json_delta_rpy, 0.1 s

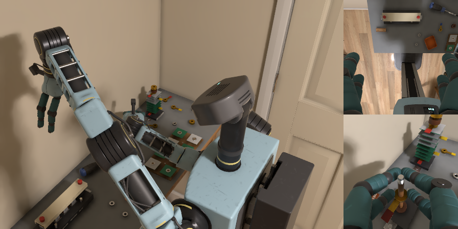R 602 -352 118, 47 -73 -50, -84 -54 0, 0, tips 19 -6 130, 19 7 130, -19 17 131, -19 -17 131. L 505 120 514, 0 0 -100, 0 -100 0, 112, tips 19 66 131, 19 -66 131, -19 -66 131, -19 66 131. Base. Camera -214 786 1302, 38 -67 -64, -86 -51 3

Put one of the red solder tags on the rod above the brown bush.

{"right": {"position": {"x": 0.1, "y": 0.0, "z": -16.5}}}
